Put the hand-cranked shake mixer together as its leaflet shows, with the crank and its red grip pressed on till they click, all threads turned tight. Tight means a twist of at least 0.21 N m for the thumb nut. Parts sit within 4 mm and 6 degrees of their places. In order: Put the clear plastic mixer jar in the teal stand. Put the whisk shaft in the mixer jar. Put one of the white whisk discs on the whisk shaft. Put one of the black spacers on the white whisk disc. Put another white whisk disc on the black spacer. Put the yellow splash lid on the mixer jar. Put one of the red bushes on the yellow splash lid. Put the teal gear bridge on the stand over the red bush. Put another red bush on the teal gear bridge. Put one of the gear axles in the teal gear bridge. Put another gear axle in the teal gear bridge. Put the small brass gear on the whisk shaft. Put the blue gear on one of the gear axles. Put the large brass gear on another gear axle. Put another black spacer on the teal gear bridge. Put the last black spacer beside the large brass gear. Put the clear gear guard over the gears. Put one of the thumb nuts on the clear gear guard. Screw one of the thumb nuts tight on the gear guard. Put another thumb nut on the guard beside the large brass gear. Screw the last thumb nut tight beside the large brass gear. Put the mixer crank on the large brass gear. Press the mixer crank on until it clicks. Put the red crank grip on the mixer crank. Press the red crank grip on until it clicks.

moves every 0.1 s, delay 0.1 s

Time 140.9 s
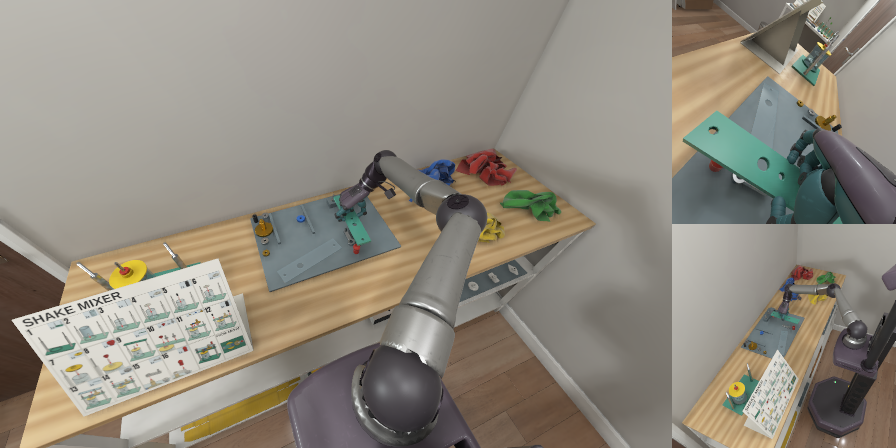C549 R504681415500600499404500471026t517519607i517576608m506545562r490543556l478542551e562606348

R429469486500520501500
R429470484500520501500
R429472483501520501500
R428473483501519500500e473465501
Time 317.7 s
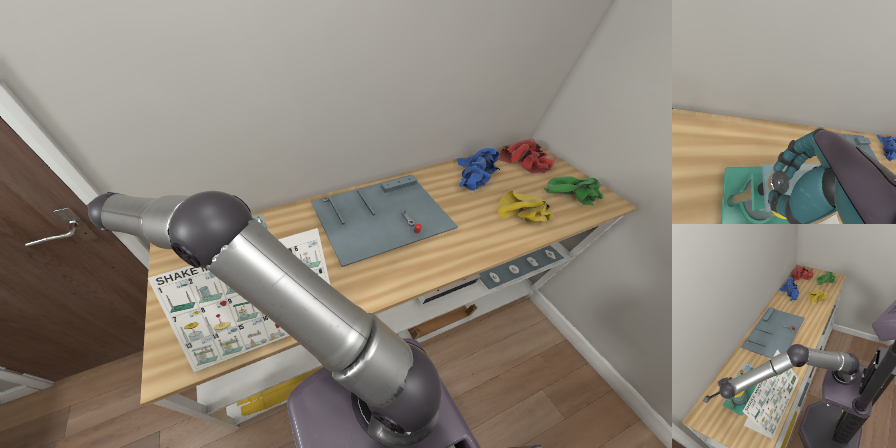C549 R388653373500600500525500597020t516529624i524565625m506564625r490543556l478542551e458569307

R502498500500473500500t500501500i500499500m500499500
R502497500500451500500t500499500i500501500m500501500
R502497500500435500500t500497500i500503500m500503500
R503498500500428500500t499495500i500506500m500507500r500499501l500500501e555475538
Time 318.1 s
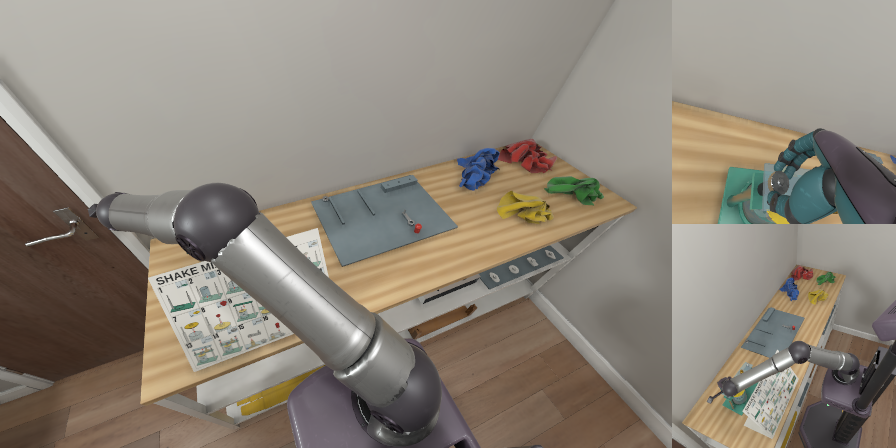C549 R388653373500600499495501600023t517527625i524565625m506565625r490543556l478542551e466562309

R503498500501429501500t498495500m500506500r500499504l500498504
R502498500501433501500r500499504l500499503
R501497499501436502500t499499500r500499507l501498505
R501497499500438502500l500500503
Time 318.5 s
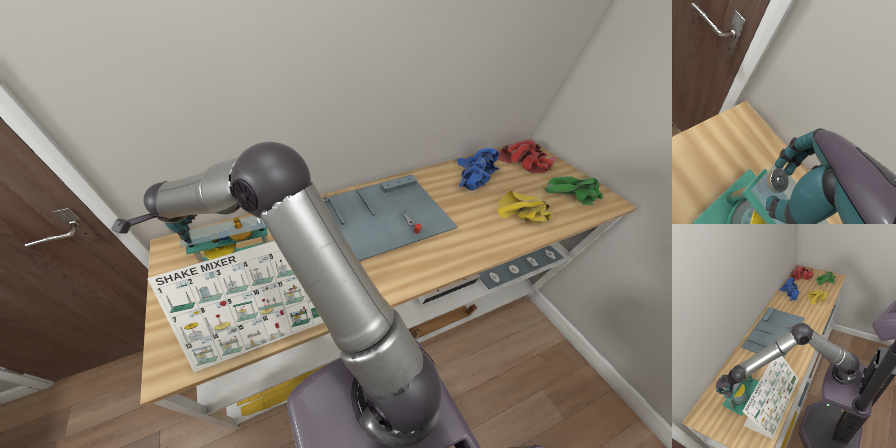C549 R389654373503600499428502569034t515522624i524571625m506571625r490541560l478540554e483561326

R502496500500438502500r500499505l500500503
R502496502499437503500r500500502l500500502e540576567
R502496502499435503500t500505500i500495500m500496500l501499502e519583553
R502497502498435503500m500495500r500500501
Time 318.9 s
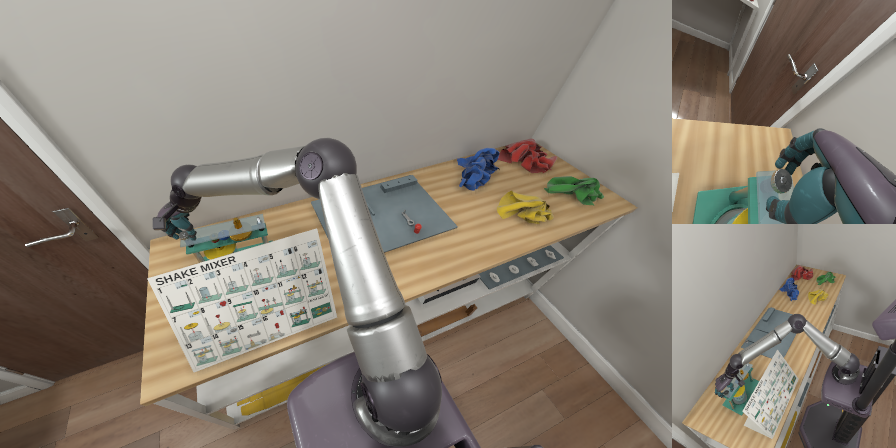C549 R388654372503600501400503509033t515522624i524571625m506571625r490540565l478540558e496580347

R503498502498436502500t500505500i500495500m500495500
R502499500498445501500t500505500i500495500m500495500
R503500499498463501500t500504500i500499500m500495500
R503500498499490501500t500504500m501500500
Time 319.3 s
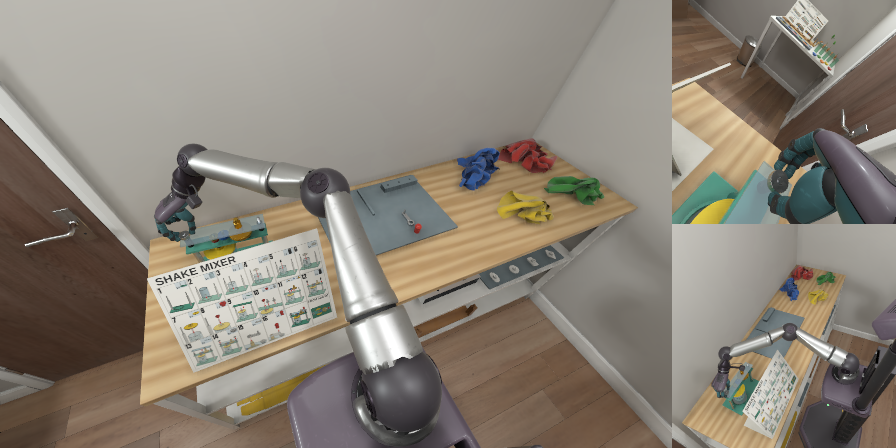C549 R388653373501600502415501447022t515529625i524566626m506564625r490540566l479539559e487598350

R504499499499521501500t500504499i499496499m500499499r500500499
R504499499500544500500t501510497i499493498m500496498r500500497l500500498
R503498499500558500500t502514495i498490497m499492497e537448495
R503498499500564501500t503513496r500500497l501500497
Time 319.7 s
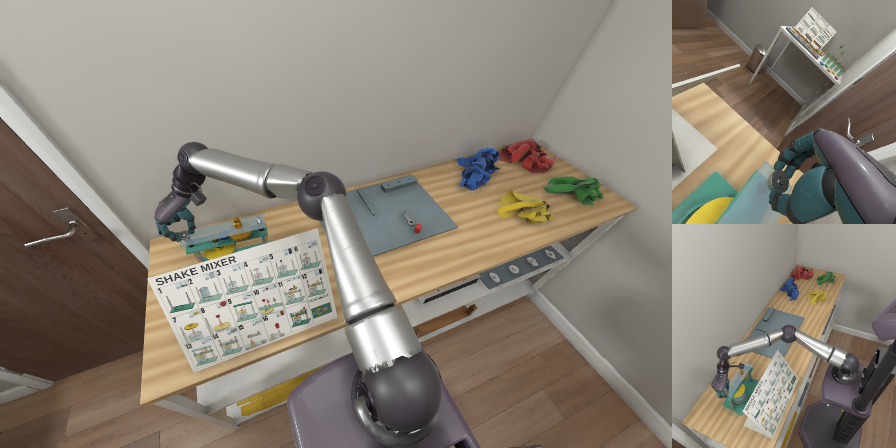C549 R388653373501600501407502464020t514531624i524566626m506565625r490540564l479539558e495590350

R502498499500565501500r500500497
R502498499500565502500i499491498r500500497l501501498
R502498499500564502500r500500497l500501498
R502498499500563502500
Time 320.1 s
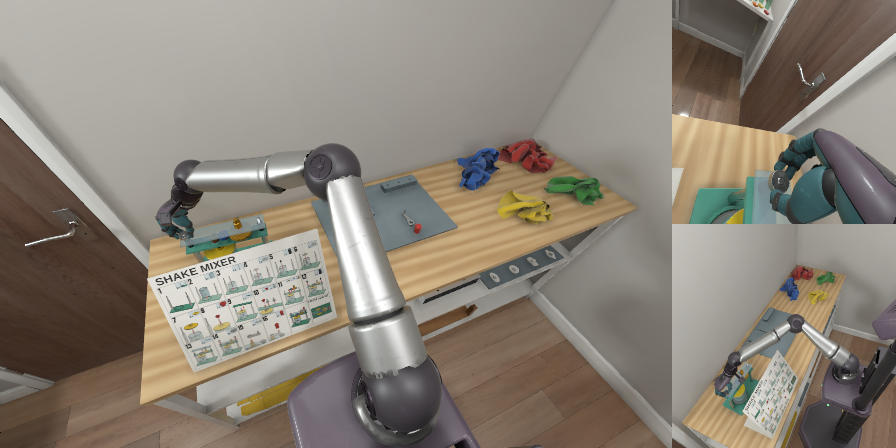C549 R388653373503600500405503532019t514530624i524565625m505563625r490540561l479540555e491567337

R502498499501563502500r500500497l500500498
R502498499502566502500e440483429
R502498499502571502500t504513497r500501498l500501498
R501498499502575501500
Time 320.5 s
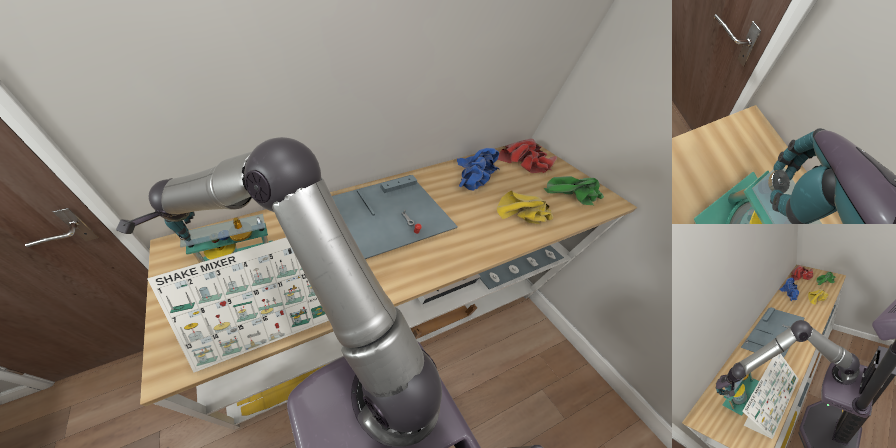C549 R388653373501600498446502584018t514531624i524565626m505563625r491540558l479540553e473559315

R501499500502576500500
R501499499503559500500t504513496m500495498r499501499l500501499
R501499499503536500500
R501499499502517500500
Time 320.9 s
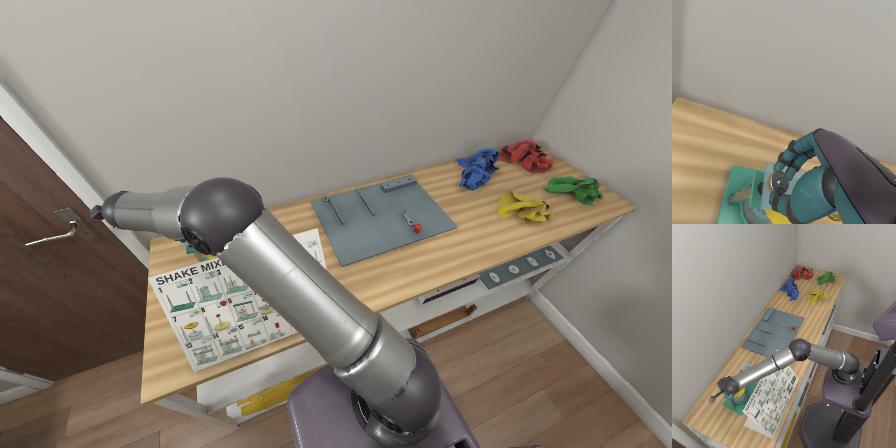C549 R388653373500600499516501599019t514529624i524564625m505562625r490541557l478542551e459568307

Rt504514496r500502499
hold
Rt504513497i499493498m501497499
R501499499500499500500t503508498i499496499m501498500
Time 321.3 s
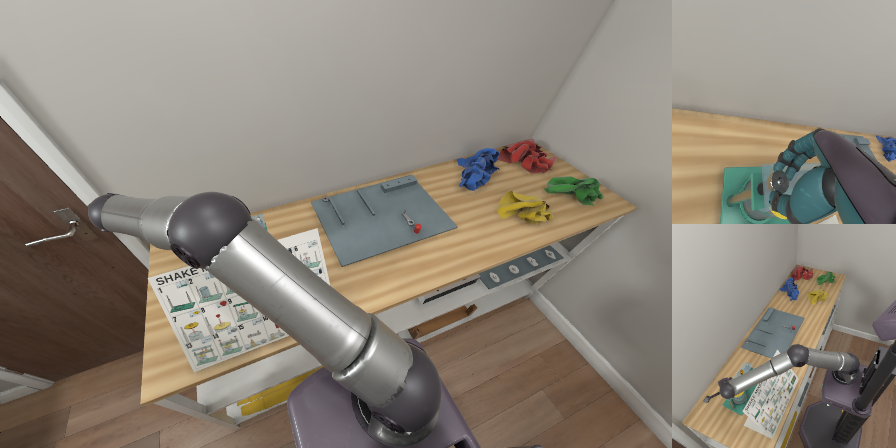C549 R388653373500600500525500597019t514530624i524564626m506563625r490543556l478542551e458569307

R502498500500482500500t501504499i499498499m500499499
R502498500500459500500t500499500i500501500m499500500
R502497500500439500500t500497500i500502500m499502500e544465518
R503498500500429500500t500496500i500504500m500505500
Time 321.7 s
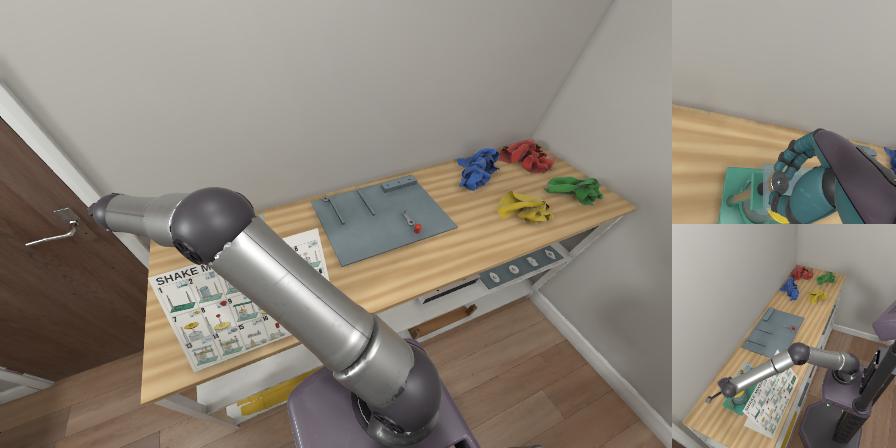C549 R388653373501600500502500600022t515527624i524566626m505563625r490543556l478542551e464563309

R503498500500429501500t500495500i500506500m500508500r500499502l500499503
R503498499500432501500t500495500m501506500r500498506
R502498499500435502500t500498500i500502500r500499504l501498506
R502498500500437502500r500497504l500499503e563538578
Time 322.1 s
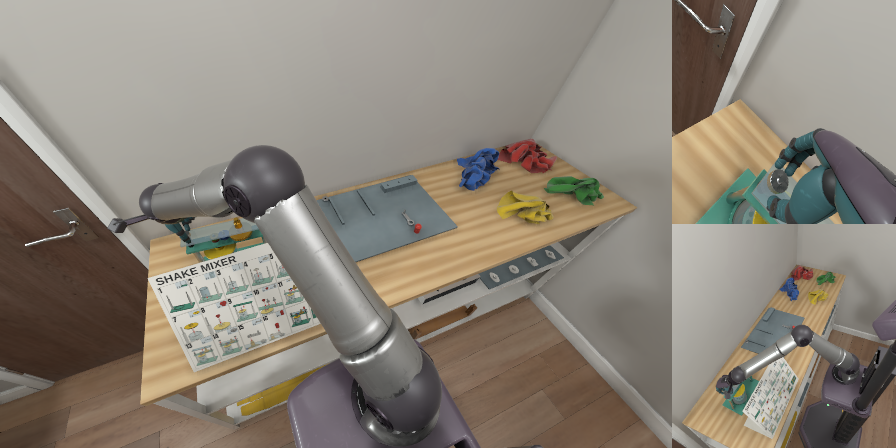C549 R389654373502600499433502574034t515522624i524571626m506571625r490541560l478541554e482560324

R502497501500438502500r500498504l500500503
R502497502500438503500l500500502
R502497502499436503500m500501501
R503497502498435502500t500505500i500494500m500496501r500501502l501499502
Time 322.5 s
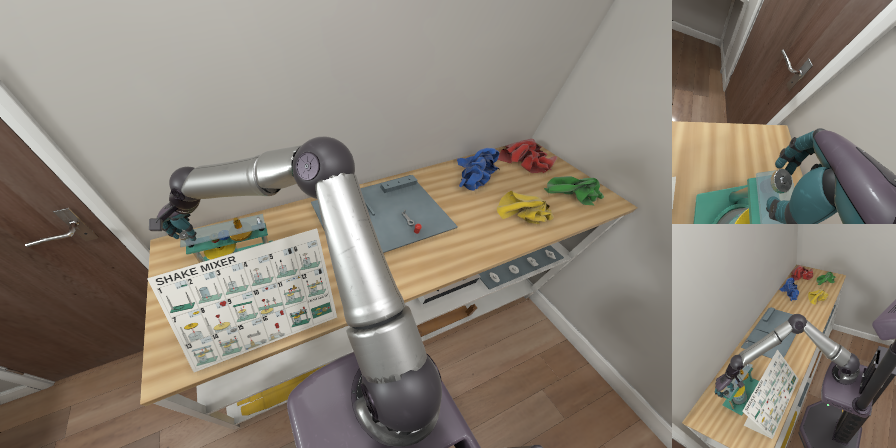C549 R388654372503600501401503515034t515522624i524571626m506571625r490539564l478540558e496578346

R503497501498436502500
R503499500498440501500t500505500i500494500m500495500
R502500499498456501500t500504500i500494500m500494500
R503501498498477501500t500504500i499499500m500494500
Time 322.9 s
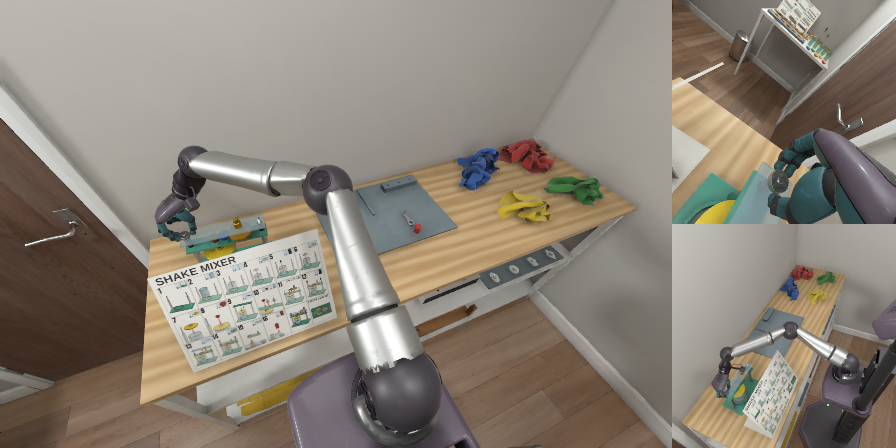C549 R388653373501600502413502451024t515527624i524566626m506566626r490540566l479539559e488597350

R504500499499509501500t500502500m500494500e511499505
R504499500500536500500t500505499i499495499m500499499
R504498500500554500500t501510497i499491498m500496497r500500497l500500498
R503498500500563500500t502514496i499489497m500493496
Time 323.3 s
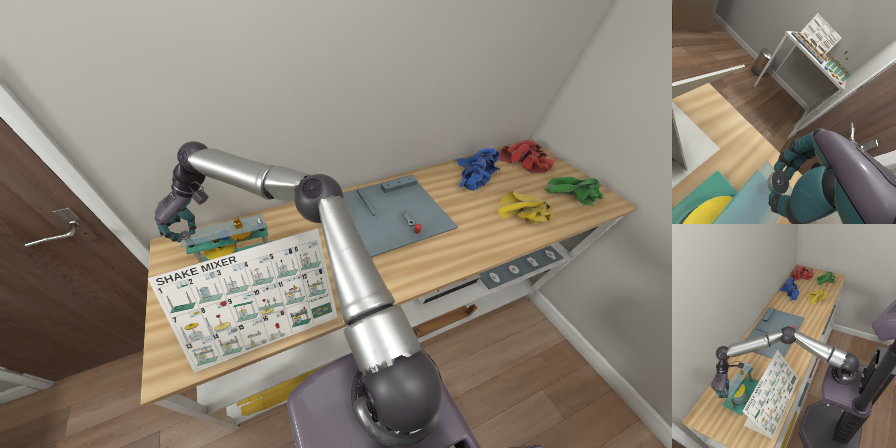C549 R388653373501600501409501458021t514529624i524565626m506564626r490540566l479539559e494592351

R503498499500565501500r500500497l501500497
R502498499500565502500r500500497
R502498498500564502500t503512496r500500497l501501497
R502498499500563502500r500500497e452441427
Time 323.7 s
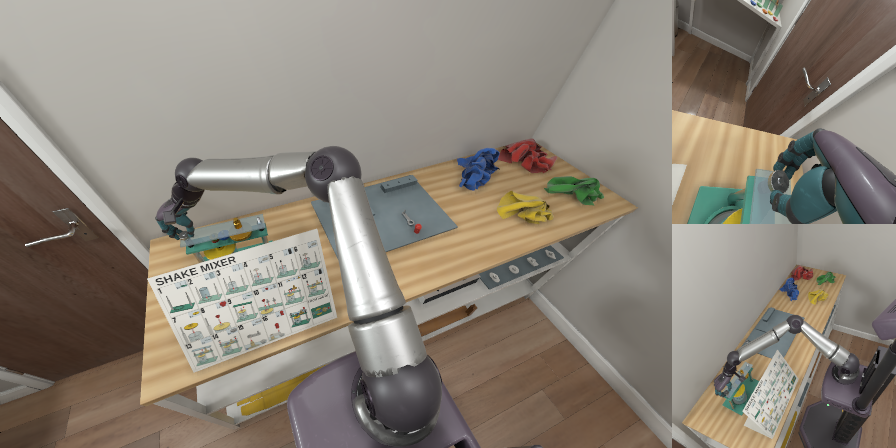C549 R388653373502600500403502525019t513530624i524564626m507564625r490540562l479539556e492569339

R502497499501562502500
R502497499501564502500t505513497r500501497l500500498
R502497498502569501500e440494435
R502497499502574501500
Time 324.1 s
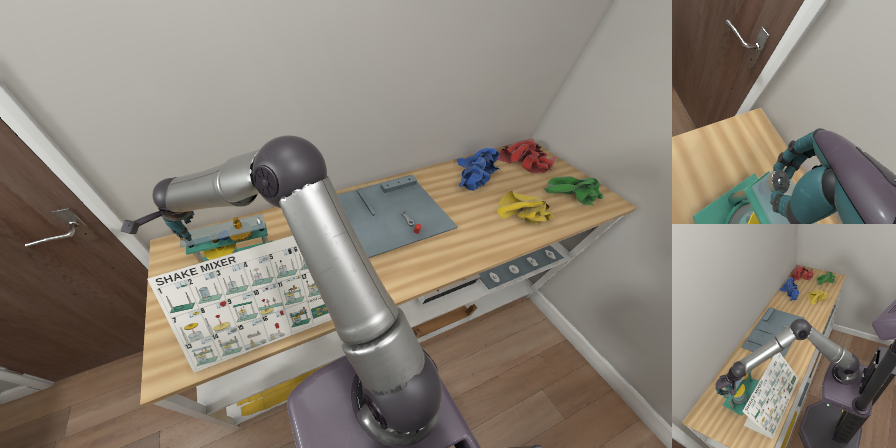C549 R388653373501600498440502580019t513530624i524564626m507564625r491541558l479540553e475559317

R501498499503577501500r499501499l500501498
R501498499503567500500
R501498498503545500500
R501498498502524500500i498492498r500501499l500501499
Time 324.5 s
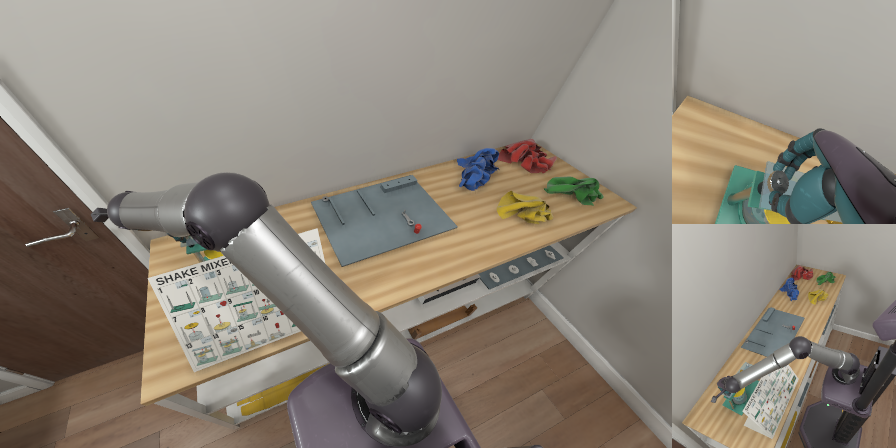C549 R388653373500600499512501599019t514529624i524564626m507563625r490542557l479541551e460567308

hold
Rt504512497i499493498m499496499r500501499
Rt504509498i499493498m499497499
hold
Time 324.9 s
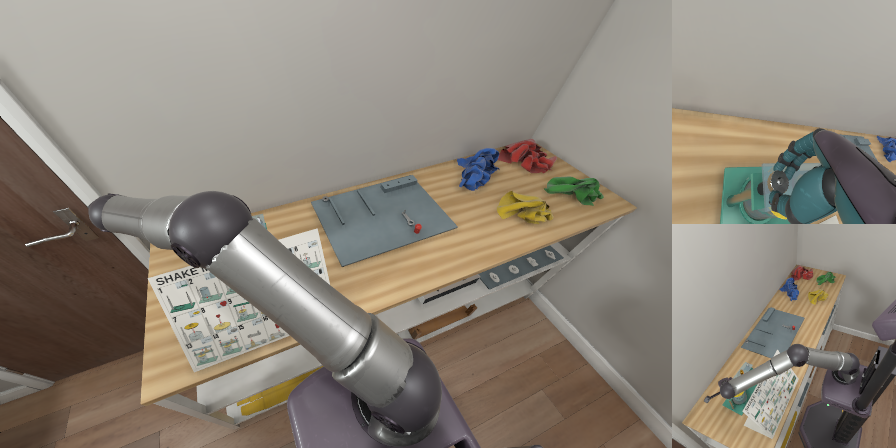C549 R388653373500600500525500597019t515529624i524564626m506563625r490542556l478542551e458569307

R501499500500490500500t502505499i499496499m500498499
R501498500500468500500t500501500i500499500m501500500
R502497500500447500500t500498500i500502500m501502500e538468515
R502497500500433500500t500497500i500504500m500504500
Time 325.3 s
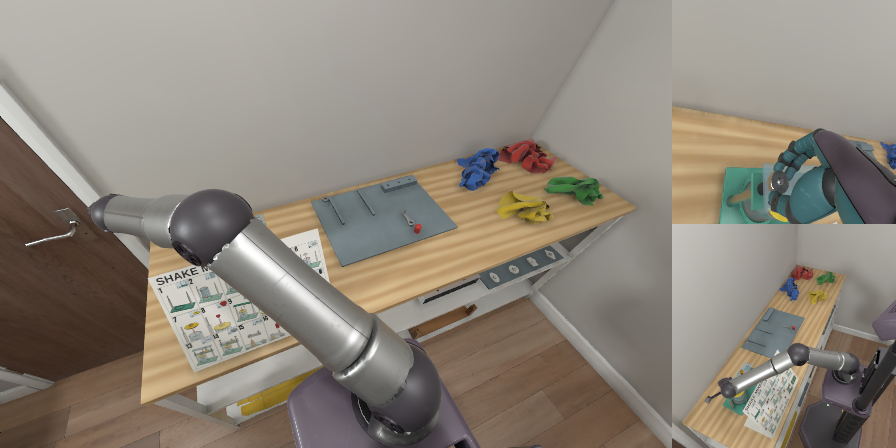C549 R388653373500600500508500600021t515528625i524565626m506563625r490543556l478542550e463564308

R503498500500429500500t500494500i500508500m500508500r500499502l500499501
R503498500500430501500t500494500i500506500r500499504l500499503
R503498500500434501500t500497500i500503499m500504500l501498506
R503498500500437502500i500500499r500499506l500499504
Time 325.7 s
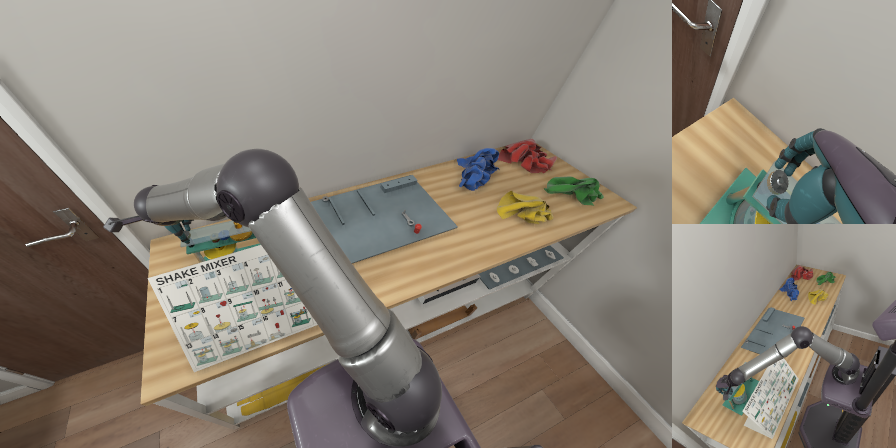C549 R389654373502600499438502578035t515522625i524572626m506571625r490542559l478541553e480559322

R502498500500438502500t500501500
R502497501500438503500i500499500r500499505l500500502e552567575
R502497502499436503500r500500502
R503497502499435502500t500506500i500496500m500496500r500500502l501499503
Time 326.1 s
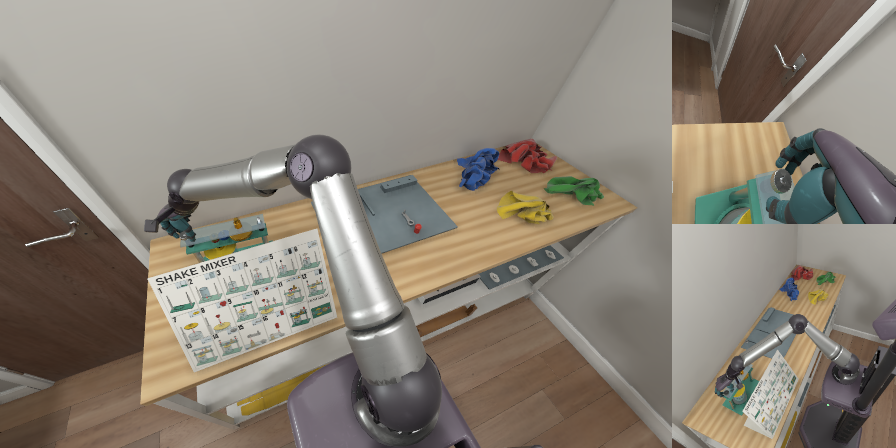C549 R388654372503600501403503522034t515522625i524571625m506571625r490540565l478540557e495576344

R503498502498435502500i500495500
R503499501498437502500t500505500i500495500m500495500
R503500500498449501500t500505500i500495500m500496500
R503501499498467501500t499500500i500495500m500496500
